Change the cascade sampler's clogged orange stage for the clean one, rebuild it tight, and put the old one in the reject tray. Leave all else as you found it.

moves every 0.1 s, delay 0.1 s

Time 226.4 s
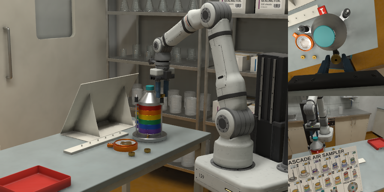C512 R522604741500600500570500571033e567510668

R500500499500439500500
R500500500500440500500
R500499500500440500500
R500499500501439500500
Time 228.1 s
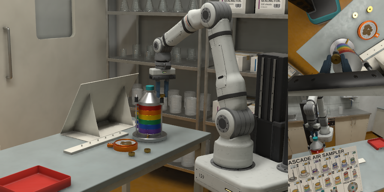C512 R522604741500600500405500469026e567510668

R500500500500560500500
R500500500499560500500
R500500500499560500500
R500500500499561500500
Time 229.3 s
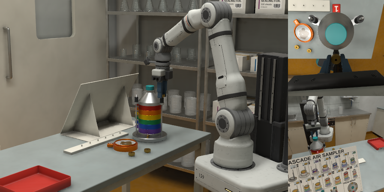C512 R522604741500600501563499577026e567510667

R500500500499561500500
R500500500500561501500
R500500500500561501500
R500500500499560500500
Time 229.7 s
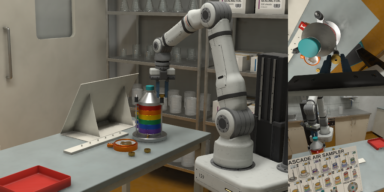C512 R522604741500600500600500499026e567510668

R500500500499560500500
R500500500500561500500
R500500500500561500500
R500500500500561500500
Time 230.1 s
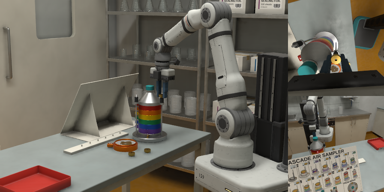C512 R522604741500600500562500422026e567510668

R500500500500561500500
R500500500499561500500
R500500500499560500500
R500499500499556500510
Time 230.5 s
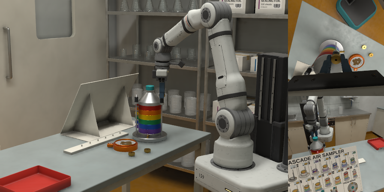C512 R522604741500600500477500403026e567510668

R500499500499536500507
R500499500500514500500
hold
hold
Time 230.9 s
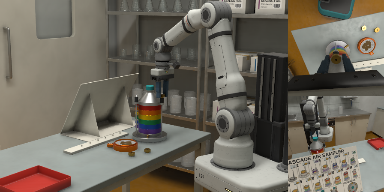C512 R522604741500600500430500428034e567510668

hold
hold
hold
R500500500500475500500
R500500500500451500500
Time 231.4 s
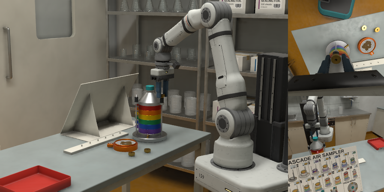C512 R522604741500600500433500426033e567510668

R500500500500440500500
R500500500500439500500
R500500500500439500500
R500500500500440500500
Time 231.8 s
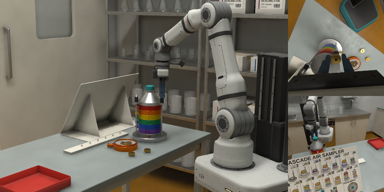C512 R522604741500600500514500401033e567510668

R500500500500440501500
R500500500500439501500
R500500500501439500500
R500500500501439500500
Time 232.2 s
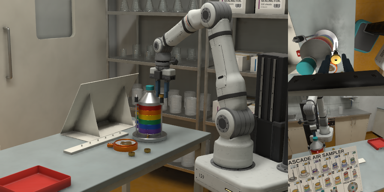C512 R522604741500600500586500448033e567510668

R500500500500439500500
R500500500500440500500
R500500500501440500500
R500500500501439500500
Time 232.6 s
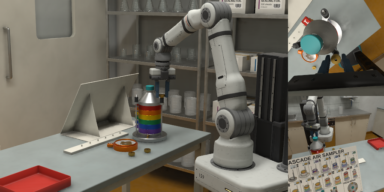C512 R522604741500600500594500534033e567510668

R500499500500439500500
R499500500500440500500
R500500500501440500500
R500500499501439500500
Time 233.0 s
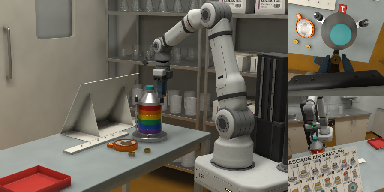C512 R522604741500600500533500595033e567510668

R500499500500439500500
R500500500500439500500
R500500500500439500500
R500500500501440500500
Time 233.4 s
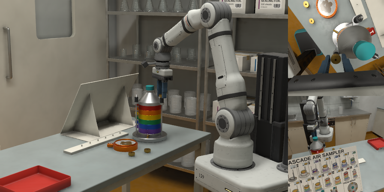C512 R522604741500600500446500584033e567510668

R500500500501440501500
R500500500500439501500
R500499500500439500500
R500500500501443500483
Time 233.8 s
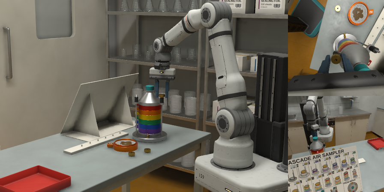C512 R522604741500600500401500511033e567510668

R500500500501464500500
R500500500500487500500
hold
hold
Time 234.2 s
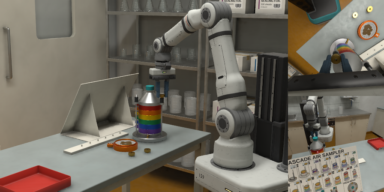C512 R522604741500600500405500469026e567510668

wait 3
R500500500500525500500
R500500500500549500500
R500500500500559500500
R500500500499560500500
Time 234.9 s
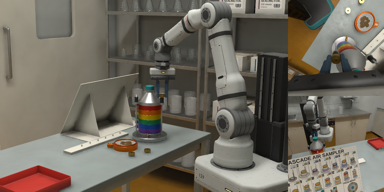C512 R522604741500600500400500503026e567510668

R500500500499561500500
R500500500499561500500
R500500500499561500500
R500500500499561500500
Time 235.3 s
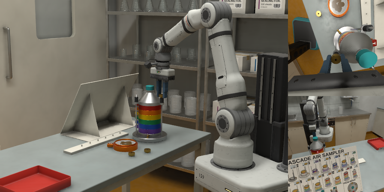C512 R522604741500600500439500580026e567510668

R500500500499561500500
R500500500499561500500
R500500500499561500500
R500500500499560500500
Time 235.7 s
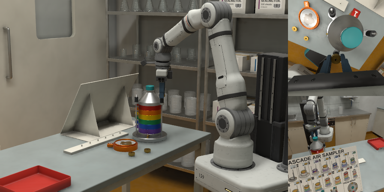C512 R522604741500600501524499597026e567510668

R500500500498560500500
R500500500498561501500
R500500500499561501500
R500500500499561501500
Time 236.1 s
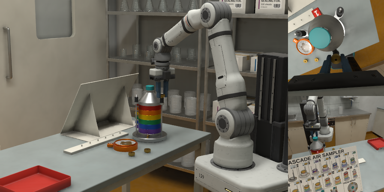C512 R522604741501600500591499542026e567510668

R500500500499561501500
R500500500500561500500
R500500500500560500500
R500500500500560500500
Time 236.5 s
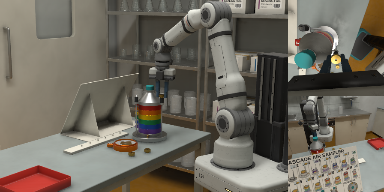C512 R522604741500600500590500456026e567510668

R500500500499561500500
R500500500499561500500
R500500500499561500500
R500500500499561500500
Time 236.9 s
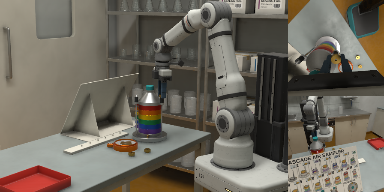C512 R522605741500600500522500402026e567510668

R500500500499561500500
R500500500499556500510
R500500500499536500507
hold
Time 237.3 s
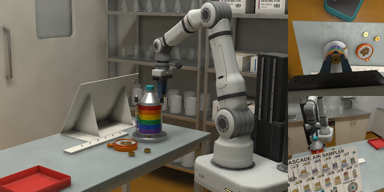C512 R522605741500600501440501420029e567510668

hold
hold
R500500500500500500500
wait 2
R500500500500475500500
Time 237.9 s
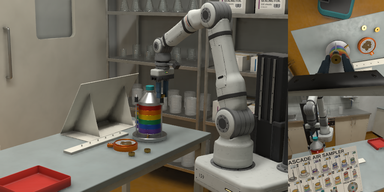C512 R522605741500600500430500428033e567510668

R500500500500450500500
R500500500500440500500
R500500500501440500500
R500500500501440501500
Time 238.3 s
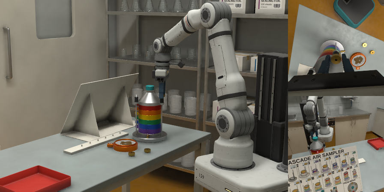C512 R522605741500600500491500400033e567510668

R500499500500439500500
R500499500500439500500
R499500500500439500500
R500500499500439500500
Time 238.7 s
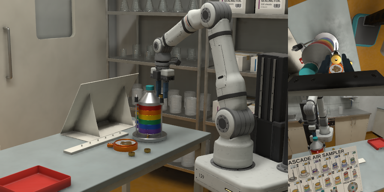C512 R522605741500600500572500431033e567510668

R500500500500439500500
R500500500501440500500
R500500500501440500500
R500500500500439500500
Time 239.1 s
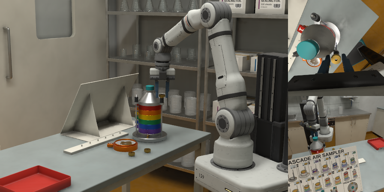C512 R522605741500600500599500512033e567510668

R500500500500439500500
R500500500500440500500
R500499500500440500500
R500500500500439500500
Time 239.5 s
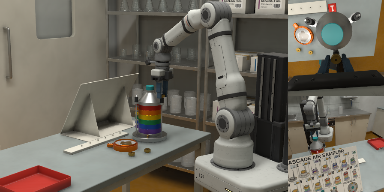C512 R522605741500600500553500585033e567510668

R500500500501439501500
R500500500501439501500
R500499500501440500500
R500500500501440500500
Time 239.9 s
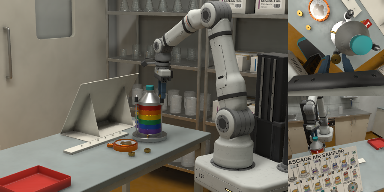C512 R522605741500600500467500594033e567510668

R500500500500439500500
R500500500500439500500
R500500500501439500500
R500500500501439500500
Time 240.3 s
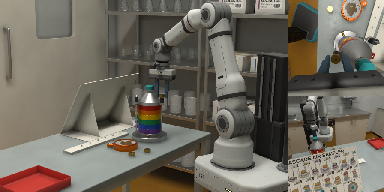C512 R522605741500600500406500533033e567510668

R500499500501444500483
R500500500500464500500
hold
hold
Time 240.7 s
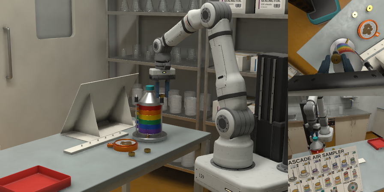C512 R522605741500600500405500469029e567510668

hold
hold
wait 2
R500500500500524500500
R500500500500549500500
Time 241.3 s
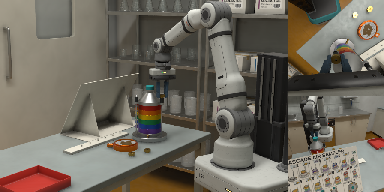C512 R522605741500600500404500472026e567510668

R500500500500560500500
R500500500499561500500
R500500500499561500500
R500500500499561500500
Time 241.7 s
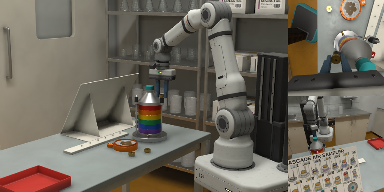C512 R522605741500600500417500556026e567510668

R500500500500560500500
R500500500499560500500
R500500500499561500500
R500500500499561500500
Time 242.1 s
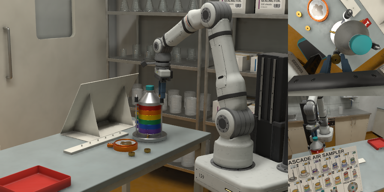C512 R522605741500600501491499600026e567510668

R500500500499561500500
R500500500499561500500
R500500500498561500500
R500500500498560500500
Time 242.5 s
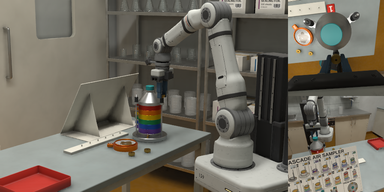C512 R522605741500600501572499569026e567510668

R500500500499560501500
R500500500500561501500
R500500500500561500500
R500500500500561500500
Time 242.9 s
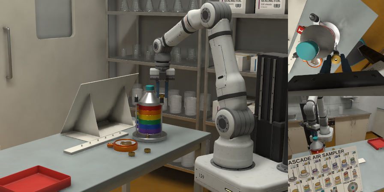C512 R522605741500600500599500488026e567510668

R500500500500561500500
R500500500499561500500
R500500500499561500500
R500500500499560500500
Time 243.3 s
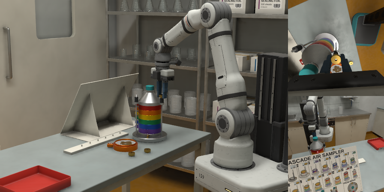C512 R522605741500600500552500415026e567510668

R500500500500560500500
R500500500499561500500
R500500500499561500500
R500500500499557500500
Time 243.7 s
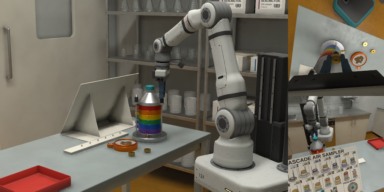C512 R522605741500600500467500406026e567510668

R500500500499536500500
hold
R500500500500502500500
hold
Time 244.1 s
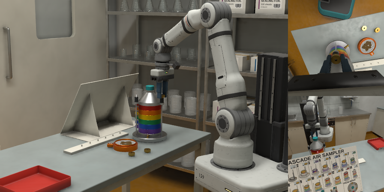C512 R522605741500600500431500428026e567510668

hold
R500500500500500500511
hold
hold
hold
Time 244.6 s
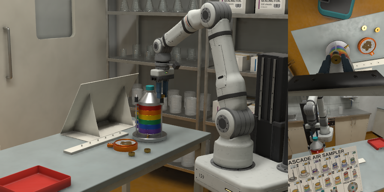C512 R522605741500600500430500428035e567510668

R500498500
R500488500
R499478498500497500500
R496478489500484500500
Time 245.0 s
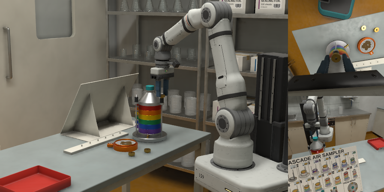C512 R522602741500600500431500428037e568510667

R492485479500468500504
R489498472500455500500
R488510468500447500500
R488518469500443500500
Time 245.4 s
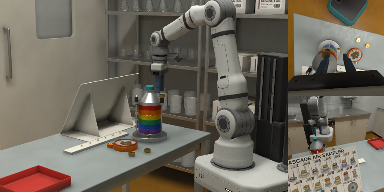C512 R518598732500600500475500403041e570508661

R488521470500443501500
R489524472500443501500
R490526474500443500500
R491528475500442500500
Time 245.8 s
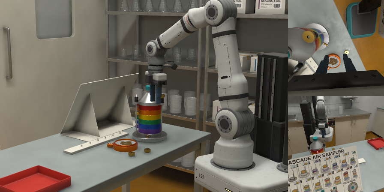C512 R513607719500600501556501417041e570507657

R491529476500442500500
R492531478500443500500
R492532479500443500500
R492534480500443500500
